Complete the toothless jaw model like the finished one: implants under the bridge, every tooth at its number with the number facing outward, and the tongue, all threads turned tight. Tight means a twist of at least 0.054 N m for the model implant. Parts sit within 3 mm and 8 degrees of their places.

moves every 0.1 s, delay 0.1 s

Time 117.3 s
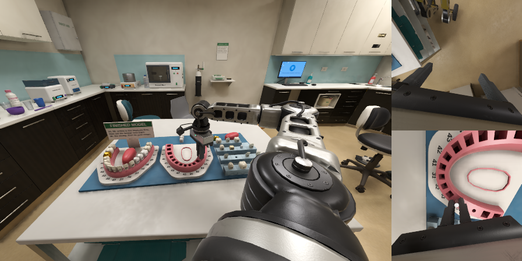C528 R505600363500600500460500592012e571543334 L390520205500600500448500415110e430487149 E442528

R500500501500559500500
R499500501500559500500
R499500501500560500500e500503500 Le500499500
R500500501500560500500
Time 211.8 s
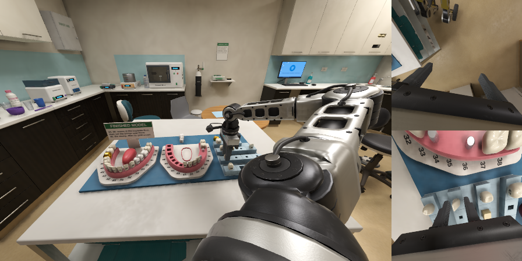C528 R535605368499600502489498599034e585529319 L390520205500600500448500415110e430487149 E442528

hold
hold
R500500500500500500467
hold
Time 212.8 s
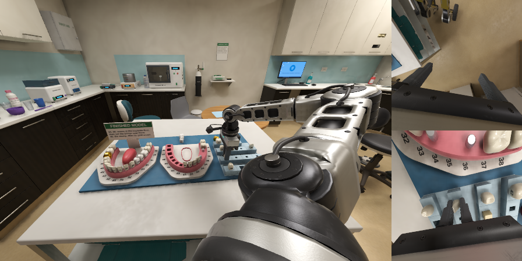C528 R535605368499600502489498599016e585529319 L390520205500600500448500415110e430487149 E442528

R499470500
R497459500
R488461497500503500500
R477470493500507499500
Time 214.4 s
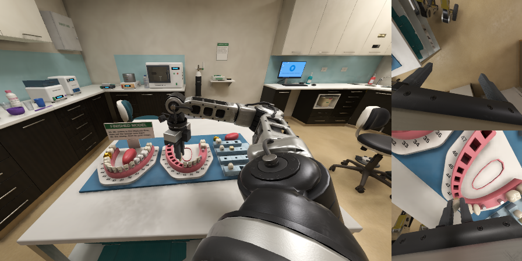C528 R484592352501600502542498591016e554547343 L390521205500600500448500415110e430487149 E442528

R500506500
hold
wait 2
R500501500
R500503500
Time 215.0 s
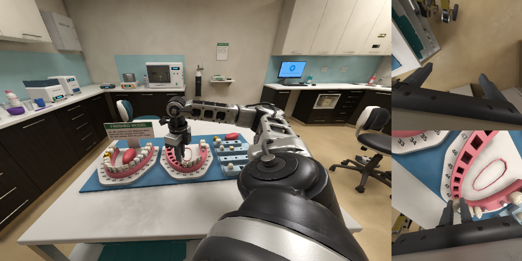C528 R484594352500600502542498591016e555547343 L390521205500600500448500415110e430487149 E442528

R500509500
R500513500
R500516500
R500515500
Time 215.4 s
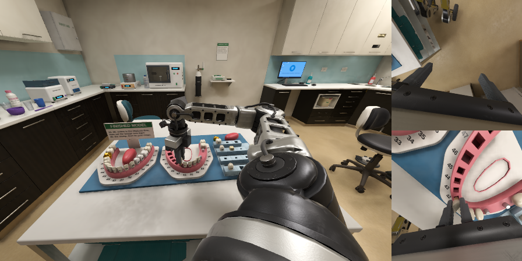C528 R484598352500600502542498591016e555547343 L390521205500600500448500415110e430487149 E442528

R500510500
R500505500
R500502500
hold
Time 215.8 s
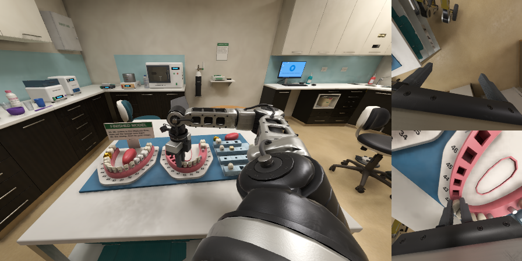C528 R484602352500600502542498591016e556548343 L390521205500600500448500415110e430487149 E442528

hold
R500500500500500500510
R500500500500500500509
hold
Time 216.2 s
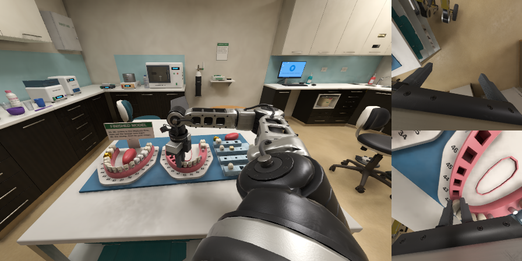C528 R484602352500600502542498591025e556548343 L390521205500600500448500415110e430487149 E442528

hold
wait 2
R500494500
R500486500
R500476500
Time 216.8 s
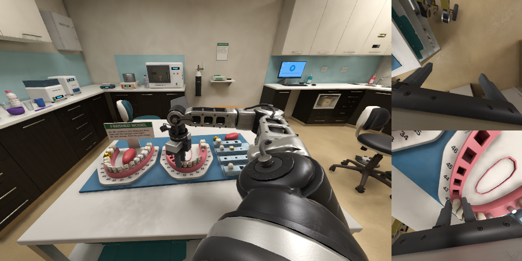C528 R484599352500600502542498591025e556547343 L390521205500600500448500415110e430487149 E442528

R502472501500499500512
R511480504500498499500
R523491509500496499500
R538498516500493500500
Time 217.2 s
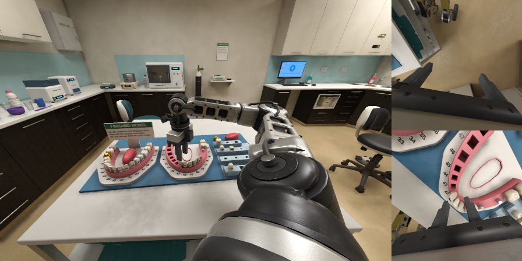C528 R489591355501600502538498592037e559544341 L390521205500600500448500415110e430487149 E442528

R551500520501491500500e542473475
R557500523501490500500e542475470
R558500524500490500500e536477469
R559500524500490500500e529479470
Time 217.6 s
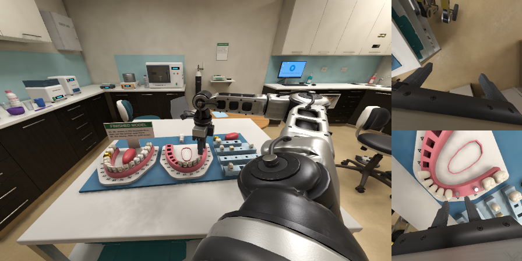C528 R509591363500600503527497596037e573535333 L390520205500600500448500415110e430487149 E442528

R559500524501489500500
R558499524501489500500
R558500524501489499500
R558500524501489499500
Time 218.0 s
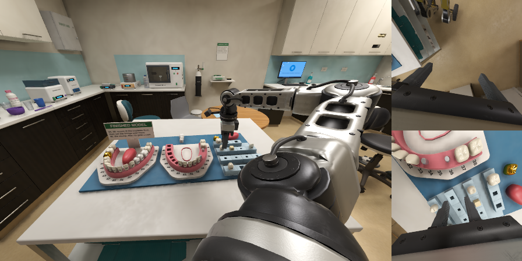C528 R538590375500600504509496599037e585526319 L390520205500600500448500415110e430487149 E442528

R558500524501489500500e508501490
R557500523501489500500e506503493
R555500522501490499500e503505498
R543500517501492499500
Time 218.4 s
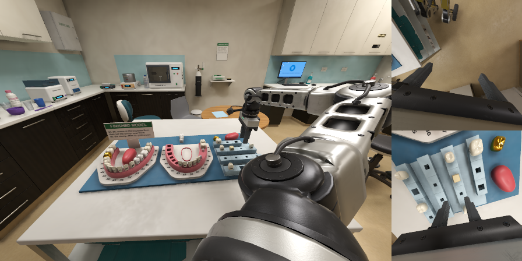C528 R561591384499600505496495600037e587527315 L390520205500600500448500415110e430487149 E442528

R528502512500494499500
R514508507
R505513503
R501512500
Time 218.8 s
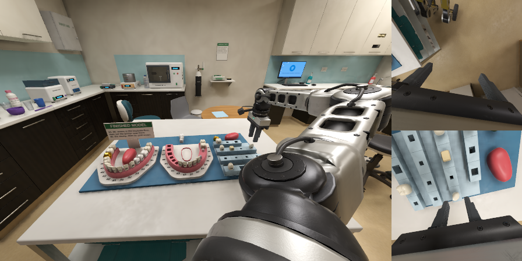C528 R571593389499600505489495599037e587529316 L390520205500600500448500415110e430487149 E442528

R499509500
R499505500
hold
hold
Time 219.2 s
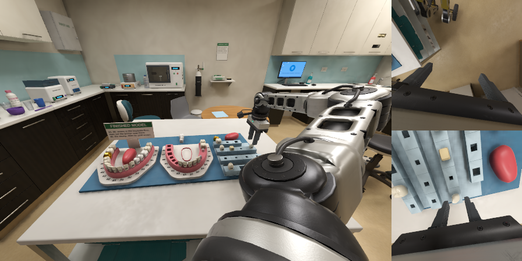C528 R571596389500600505489495599037e587529317 L390520205500600500448500415110e430487149 E442528

R500503500
R500508500
R500515500
R500520499
R500518500
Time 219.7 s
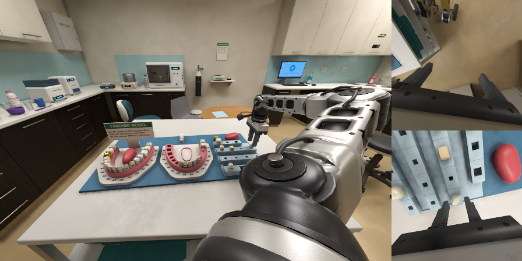C528 R572600389500600505489495599037e587530317 L390520205500600500448500415110e430487149 E442528

R500511500
R500505500
hold
hold
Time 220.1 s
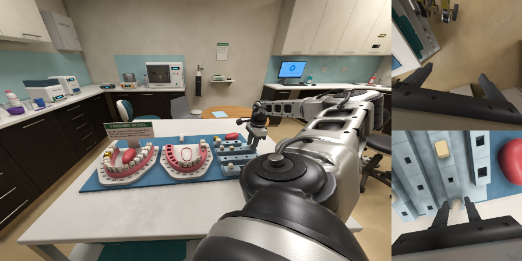C528 R572605389500600505489495599037e586531318 L390520205500600500448500415110e430487149 E442528

R500499500500500500464
hold
hold
hold
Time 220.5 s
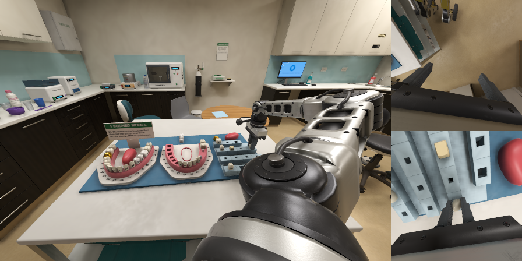C528 R571605389500600505489495599019e586531318 L390520205500600500448500415110e430487149 E442528

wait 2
R500494500
R500485500
R500470500
R497458499500501500500e503493493
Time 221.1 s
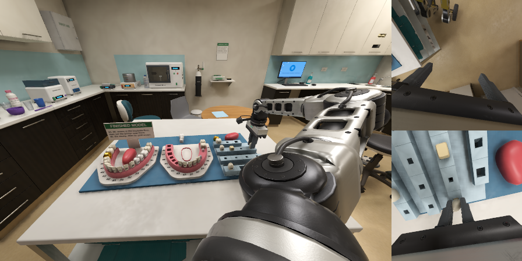C528 R571601389500600505489495599018e587529317 L390520205500600500448500415110e430487149 E442528

R487462495500503500500e503494493
R475474491500506500500
R459487486500510500500
R446496481499514501500
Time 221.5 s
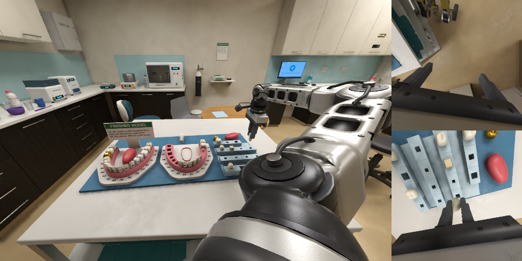C528 R566587387500600505494495600018e588527315 L390520205500600500448500415110e430487149 E442528

R440500479499515501500
R439500479500516500500e491502513
R439500479500516500500e488507518
R439500478499516501500e484509522
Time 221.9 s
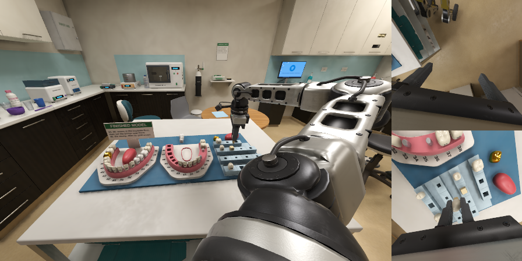C528 R541586378501600505515495599018e585525318 L390520205500600500448500415110e430487149 E442528

R439501478499516500500e480514526
R439501479500516500500e474520530
R439500479500516500500e467524532
R440500479500516500500e461530532
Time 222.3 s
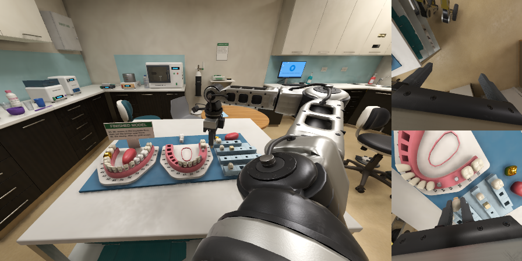C528 R511586367503600504541495591018e572535333 L390520205500600500448500415110e430487149 E442528

R440501479500516500500e454536530
R443500481501515501500e450533526
R454501484501512501500
R467503488500509500500
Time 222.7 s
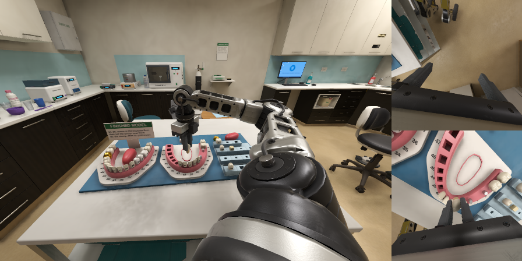C528 R489586359503600504558495581018e556546343 L390520205500600500448500415110e430487149 E442528

R483511494
R494518498
R499517500
R500511500
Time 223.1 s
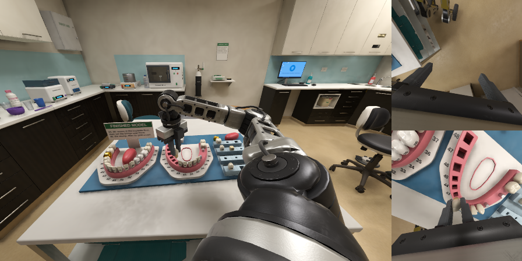C528 R479590356504600504564495576018e547551345 L390520205500600500448500415110e430487149 E442528

R501505500
R501502500
hold
R500500500500501500500
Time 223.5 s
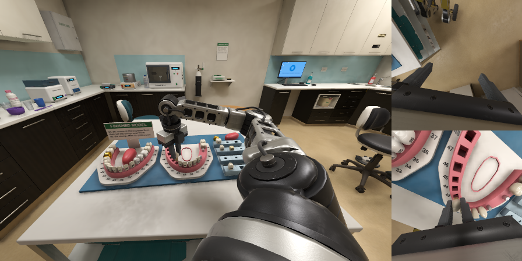C528 R479593356503600504564495576018e548551345 L390520205500600500448500415110e430487149 E442528

hold
hold
R500501500
R500504500
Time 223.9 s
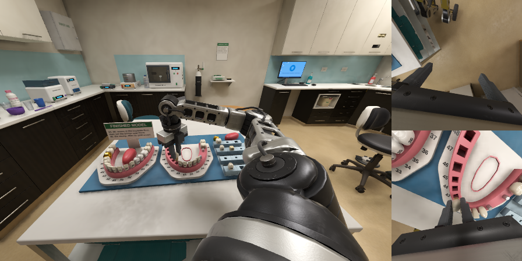C528 R479593356504600504565495576018e548551345 L390520205500600500448500415110e430487149 E442528

R500509500
R500514500
R500516500
R500515500
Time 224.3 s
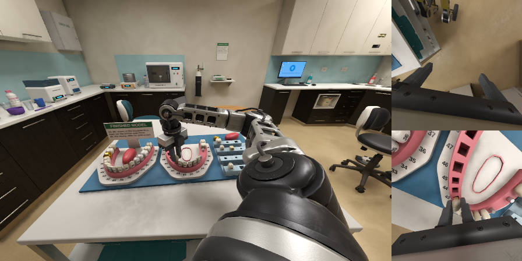C528 R479599356504600504565495576018e549552345 L390520205500600500448500415110e430487149 E442528

R500510500
R500506500
hold
hold
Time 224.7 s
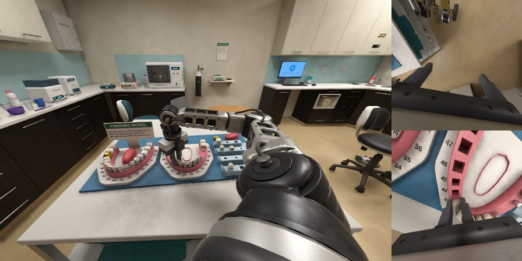C528 R479602356504600504565495576018e549553345 L390520205500600500448500415110e430487149 E442528

R500500500500500500510
R500500500500500500509
hold
hold
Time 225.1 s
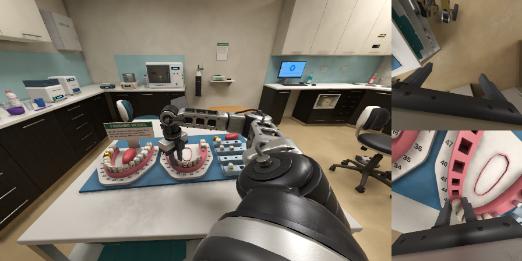C528 R479602356504600504565495576027e549553345 L390520205500600500448500415110e430487149 E442528

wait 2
R500493500
R500484500
R500473500
R504467499500498500511
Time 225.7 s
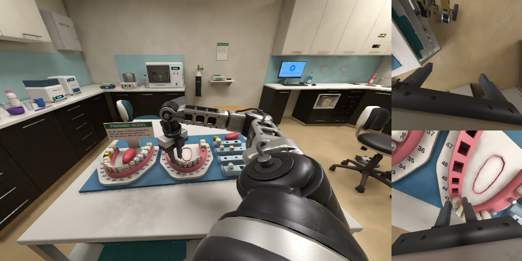C528 R479595356503600504565495576027e548552345 L390520205500600500448500415110e430487149 E442528

R515474498499494501500
R529488498499488502500
R545497497499481503500
R557499496498476504500
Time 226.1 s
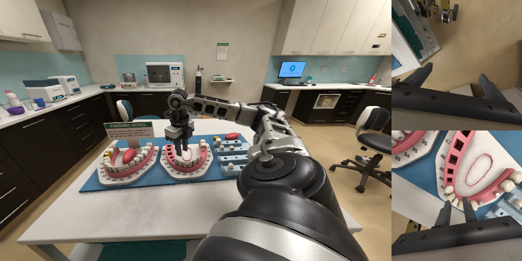C528 R492588355500600503551497586027e562542340 L390520205500600500448500415110e430487149 E442528

R563499495498474505500e562449450
R565499495499473506500e554458442
R564500495500473506500e545471440
R562500495501474505500e535483443
